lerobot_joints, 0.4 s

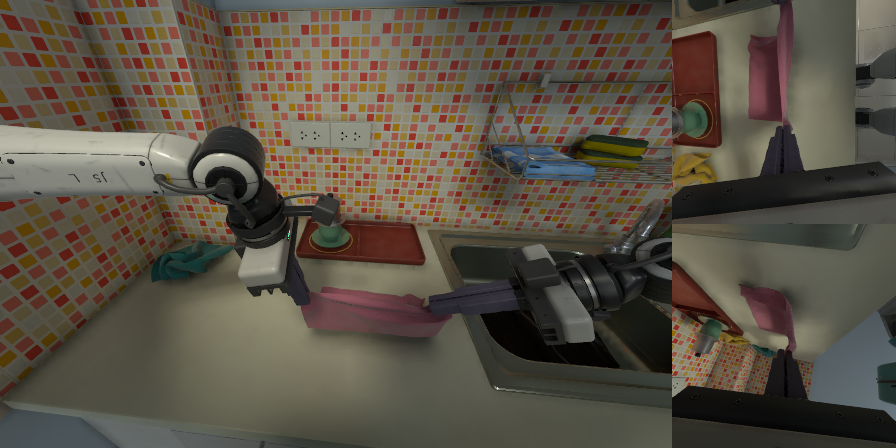R joints 112 70 -120 113 -32 41 -77, 446 -133 130, 16 84 -52, -99 12 -11, 2. L joints 116 38 -102 115 -81 74 -8, 444 97 128, 23 -15 -96, -97 -13 -22, 2. Torso joints 361. Base. Head 6 31. Camera 159 9 453, 85 9 -52, 10 -99 0
{"right_j1.pos": 111.9, "right_j2.pos": 69.8, "right_j3.pos": -120.0, "right_j4.pos": 112.9, "right_j5.pos": -32.1, "right_j6.pos": 40.6, "right_j7.pos": -76.8, "right_grip.pos": 1, "left_j1.pos": 115.6, "left_j2.pos": 38.5, "left_j3.pos": -101.9, "left_j4.pos": 115.1, "left_j5.pos": -81.1, "left_j6.pos": 73.8, "left_j7.pos": -7.9, "left_grip.pos": 1, "t1.pos": 361.1, "forward.pos": 0.0, "left.pos": 0.0, "turn_left.pos": 0.0, "pan.pos": 5.8, "tilt.pos": 31.5}

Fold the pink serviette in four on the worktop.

{"right_j1.pos": 111.0, "right_j2.pos": 74.5, "right_j3.pos": -122.4, "right_j4.pos": 119.3, "right_j5.pos": -36.4, "right_j6.pos": 38.3, "right_j7.pos": -75.3, "right_grip.pos": 2, "left_j1.pos": 114.2, "left_j2.pos": 39.9, "left_j3.pos": -103.0, "left_j4.pos": 121.9, "left_j5.pos": -82.9, "left_j6.pos": 72.5, "left_j7.pos": -2.8, "left_grip.pos": 2, "t1.pos": 361.8, "forward.pos": 0.0, "left.pos": -0.1, "turn_left.pos": 0.0, "pan.pos": 5.8, "tilt.pos": 31.5}
